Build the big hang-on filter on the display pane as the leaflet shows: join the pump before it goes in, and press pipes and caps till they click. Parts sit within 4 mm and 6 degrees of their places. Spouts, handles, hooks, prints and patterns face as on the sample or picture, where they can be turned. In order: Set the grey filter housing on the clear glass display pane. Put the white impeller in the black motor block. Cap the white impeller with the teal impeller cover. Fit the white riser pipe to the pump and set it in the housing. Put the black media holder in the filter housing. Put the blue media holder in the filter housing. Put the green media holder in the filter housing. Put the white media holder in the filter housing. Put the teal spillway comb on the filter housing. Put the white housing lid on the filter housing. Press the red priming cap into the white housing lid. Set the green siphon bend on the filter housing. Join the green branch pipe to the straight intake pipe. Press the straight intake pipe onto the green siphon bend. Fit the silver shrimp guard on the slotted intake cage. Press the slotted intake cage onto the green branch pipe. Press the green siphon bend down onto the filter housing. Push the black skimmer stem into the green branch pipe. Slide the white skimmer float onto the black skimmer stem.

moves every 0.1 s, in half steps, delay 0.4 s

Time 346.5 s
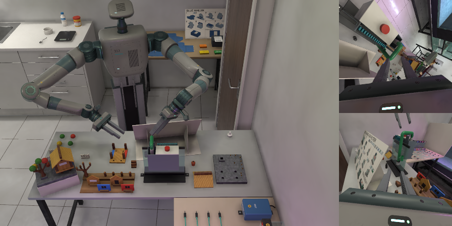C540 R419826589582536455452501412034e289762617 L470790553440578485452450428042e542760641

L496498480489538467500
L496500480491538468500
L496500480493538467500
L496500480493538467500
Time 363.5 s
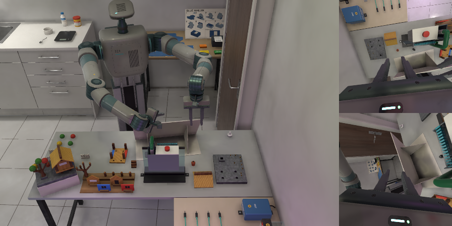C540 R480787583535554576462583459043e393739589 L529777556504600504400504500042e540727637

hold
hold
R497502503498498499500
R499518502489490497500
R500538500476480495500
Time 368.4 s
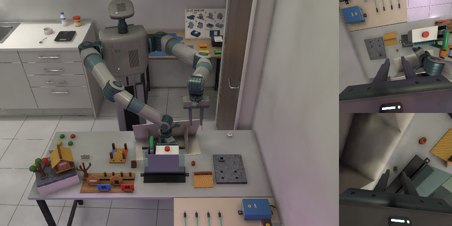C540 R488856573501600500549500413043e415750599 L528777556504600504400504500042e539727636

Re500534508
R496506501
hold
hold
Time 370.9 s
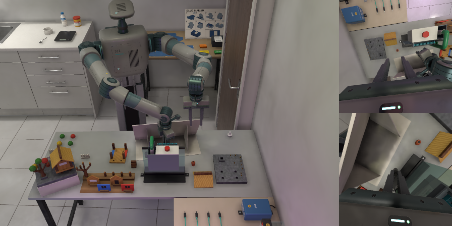C540 R486837574500600508544507411013e409741595 L528777556503600504400503500042e539727636

R474408525542530500500e480492490
R474408524542530500500e480492492 Le491500495
R474408524542530500500
R476408524542530500500
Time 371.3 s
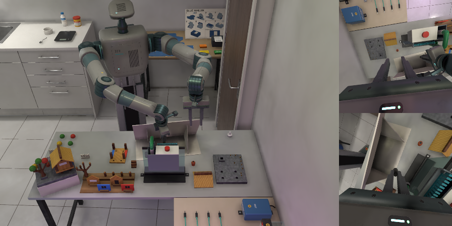C540 R483822578503596528530526408013e404738593 L528777556503600504400503500042e539727636

R477406522544530499500
R477406522544530499500
R475406522544530499500
R475406522542530500500
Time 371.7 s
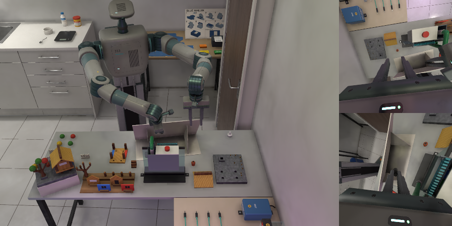C540 R479808581509587548514547413013e399736591 L528777556504600504400504500042e539727636

R477404520542530500500
R477404520542530500500
R477404520542530500500
R478404518544530499500e440502490
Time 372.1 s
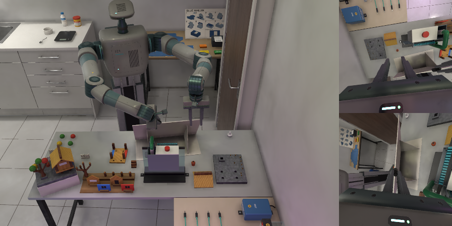C540 R476793584520573565500566425013e391735588 L528777556503600504400503500042e539727636

R476404518544530499500
R470412518544530499500
R463424520542530500500
R451444525542530500500
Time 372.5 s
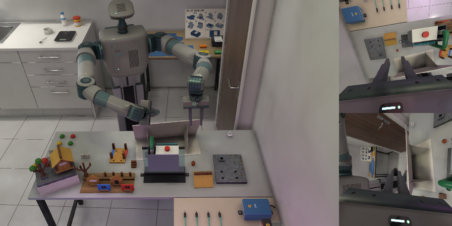C540 R472778587532557576489581443013e381735586 L528777556503600504400503500042e539727636

R441458528542530498500
R432472532542530498500
R425482534542530498500
R423486533542530500500
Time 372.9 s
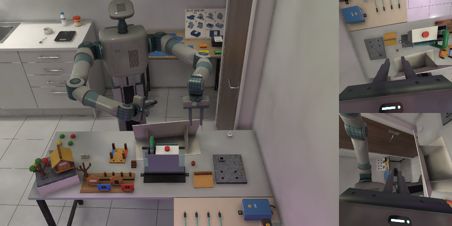C540 R468764590545539581481592466013e367735584 L528777556503600504400503500042e539727636

R423488533544530501500
R423488533544530501500
R423490533542530500500
R424490531542530500500e376536557
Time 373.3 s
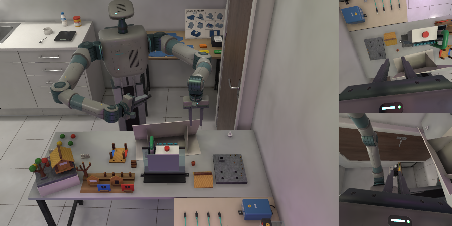C540 R457759595561517578478597495013e340743587 L528777556504600504400504500042e539727636

R424490531542528500500e381532562
R424492529542530498500e383526569
R425494527542530498500e388528575
R430504525542530500500
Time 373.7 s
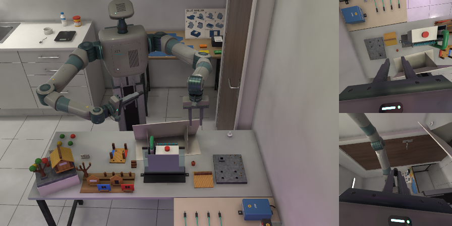C540 R445757600573500568479595522013e317750595 L528777556504600504400504500042e539727636

R435516522542528500500
R447534517542528500500
R456550514540530499500 L499498504500500500496
R464564510540530499500 L487500509499496502500
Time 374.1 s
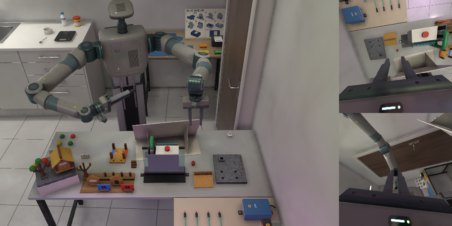C540 R434756603583487555485589544013e302753603 L528777556504600504400504500042e539727636

R467572507540530499500 L471500514498492506500
R467576505542530500500 L440498526498484512500e511498505
R469578505542530500500 L412498536501476517500
R469578507542530500500 L384496546503470524500
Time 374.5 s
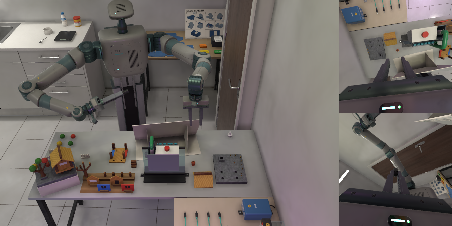C540 R425761606590476537494576565013e288758616 L527777556504600504400504500038e539727636

R467580505541530502500 L367498554506464527500
R467580505541530502500 L357498557510462528500
R467580505541530502500 L355498559515462527500
R467580507542530500500e482530547 L352496560519462529500
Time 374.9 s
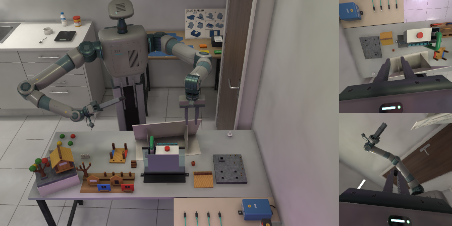C540 R419773606594470515506559581013e281765627 L520777559499600503400499493038e541727638

R465582504542532500500e485528543 L352496560523462528500
R465584506542532500500 L352496562526464525500
R465584504542530500500 L352494562529464523500
R467580507539528501500 L352494562531466522500
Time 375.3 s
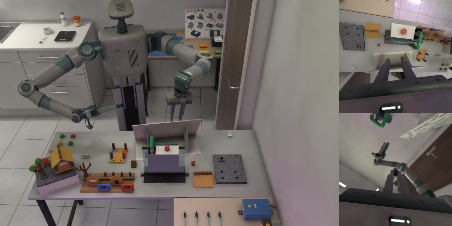C540 R414785607595470492520539590013e276771637 L498777567484599506405486473038e543731639

R469572505535526500500 L354496562532466520500
R477556506527520502500 L358500562535468517500
R484540504520516502500 L368506558535470515500
R491522503 L406506543526478510500
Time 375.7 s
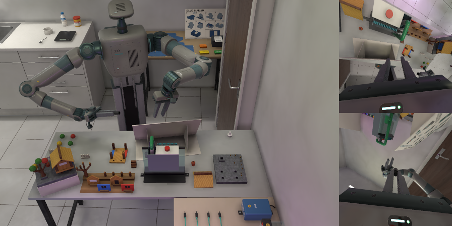C540 R408799607591474469536517592013e273775644 L474776576469594513415479452038e540735636

L449504524
hold
R503500503500500500500
hold
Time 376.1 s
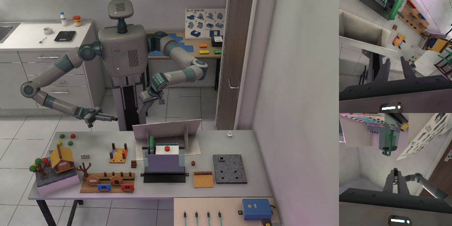C540 R403810608586482453548501588013e272779649 L448777586456586524429483432038e532741631

hold
hold
hold
R503498503 L505498504
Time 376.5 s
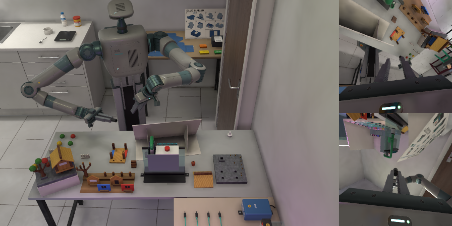C540 R403811608586483451549500587013e272779649 L444777588454585526432485428038e532741631

R505498504
hold
L503498503
hold
hold
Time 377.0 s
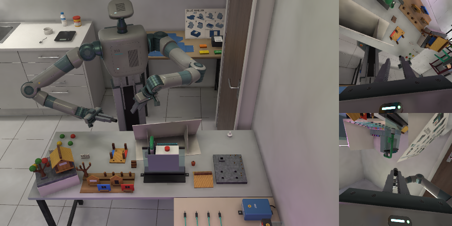C540 R403811608586483452549500587013e273780649 L444777588453585526432484428038e532741631

L465518519511490503500
L428540532525482506500
L399566545536476507500
L392578547540474506500
L394586547538474505500
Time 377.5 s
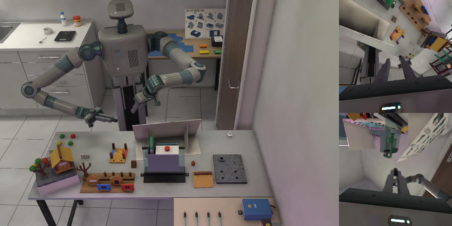C540 R403811608586483452549500587013e273780649 L445777588453585526432484428038e532741631

L400584547536476505500
L416574544530480503500
L430562537525484501500
L452542527
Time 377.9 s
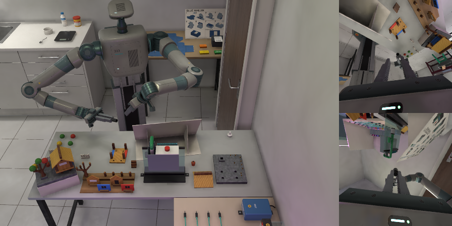C540 R403811608586483452549500587013e273780649 L431786593448579533441495420038e527749629

L470528518
L486514511502498501500
hold
hold
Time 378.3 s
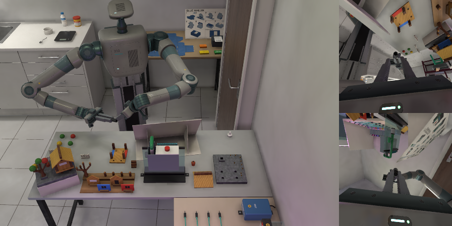C540 R403811608586483452549500587013e273780649 L417798600442571541450509414038e520760628

hold
hold
hold
hold
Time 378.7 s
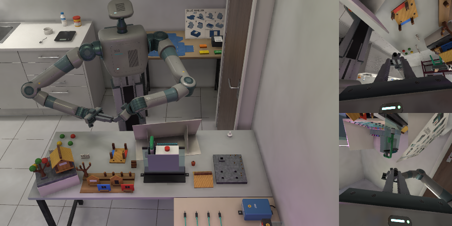C540 R403811608586483452549500587013e273780649 L413802602441569542452512413038e518763627

L495506509501500502500
L487518515
L476530524503500505500
L469536528
L471534527
L478524518
L488514513
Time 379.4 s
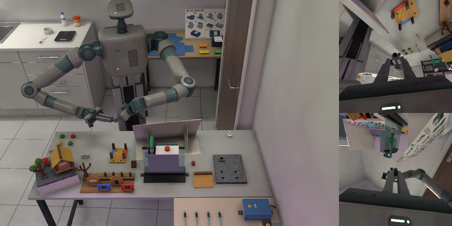C540 R403811608586483452549500587013e273780649 L412803602441569542452512413038e518764628

hold
hold
hold
L501498502500498500462
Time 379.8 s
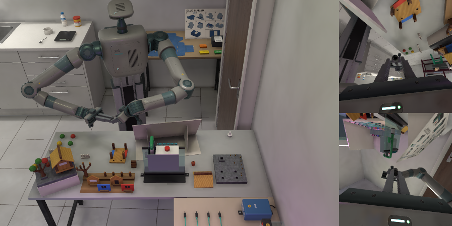C540 R403811608586483452549500587013e273780649 L407809606440567543452512413038e516769628

hold
hold
hold
R502498501500502500513
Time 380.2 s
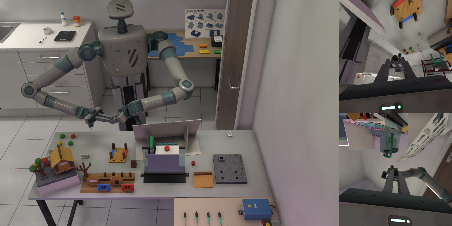C540 R403811608586483452549500587013e273780649 L406810606440567543452512413038e515769628

hold
hold
R501498502500500500500
R499498504 L501498502498502499500
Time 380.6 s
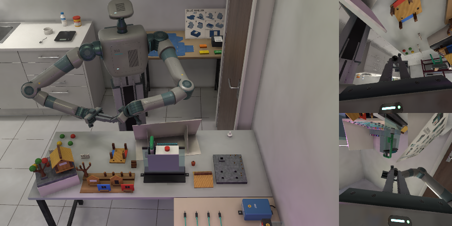C540 R403811608586483452549500587013e273780649 L406810606439567542453512413020e516769628

R494500507 L507496498497502497500
R489502509 L512492493492504493500
R491508503501498502500 L524486484486506485500
R498514493502498507504 L534480477479508479500
R522522469505496512500 L543474467473512471500
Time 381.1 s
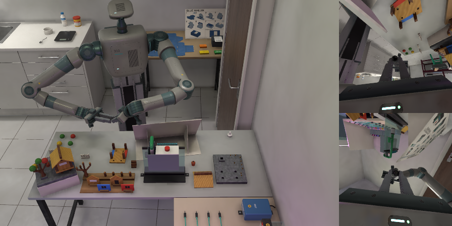C540 R403811608586483451549500587026e273780649 L406810606440568542453512413020e516769628

R548530445508492515500 L551470461468514467500
R573534424509490519500e541528446 L555468456467516465500
R588538410510490522500e555534435 L556466454465514464500
R596538404511490524500e564536427 L556466454465514464500
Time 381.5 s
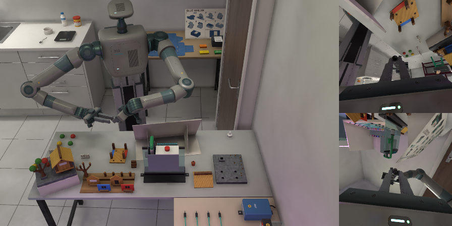C540 R402812608586484452549500587028e272779649 L409808604445574539451510413020e516764627

R598538402511490524500 L556462454465514464500
R600540403513490527500 L558464455465516464500
R600540403513490527500 L558468455465516464500
R598538402513488525500 L558478453465516464500
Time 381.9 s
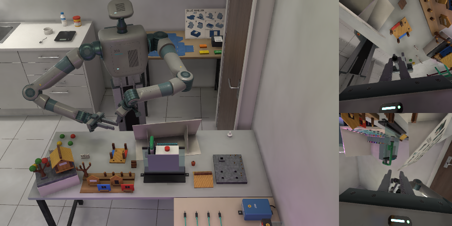C540 R413819595590496456544500590030e280784640 L418803596465590527445504417020e514746623

R597538406511488524500 L559488451465514464500
R589534412510490522500 L559500449465514464500
R579530424509492519500 L559510449465514464500
R563524444506496514500 L561518450465516462500
